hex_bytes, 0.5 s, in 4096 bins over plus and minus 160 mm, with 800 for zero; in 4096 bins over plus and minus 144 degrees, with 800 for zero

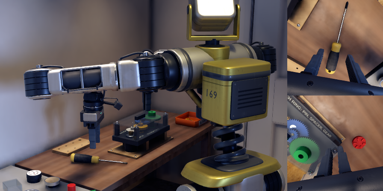R 12 474 1746, 0 100 0, -42 0 91, 13. L -171 522 1460, 1 100 0, -13 0 -99, 50. Base. Camera 600, 0 24 97, 100 0 0

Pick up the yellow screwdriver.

800800800800800800E257EE81B9DB7FF8008038C2800800800
